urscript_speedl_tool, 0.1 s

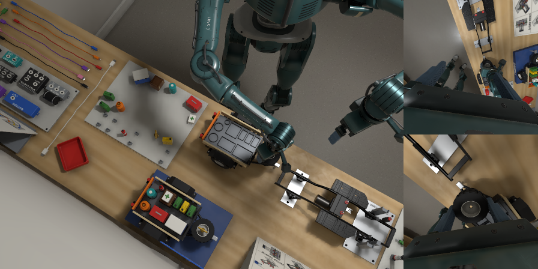R 230 1206 334, 0 100 0, -87 0 -49, 70. L 394 903 316, 0 100 0, -89 0 -46, 110. Base. Camera 2172, 0 95 32, 100 0 0

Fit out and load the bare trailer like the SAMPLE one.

speedl(in_tool([0.002, 0.001, 0.005, 0.00, 0.00, 0.00]), a=5) # right
rq_move(115) # right
speedl(in_tool([0.000, 0.000, 0.000, 0.00, 0.00, 0.00]), a=5) # left
rq_move(0) # left
set_base([0.000, 0.000, 0.00])
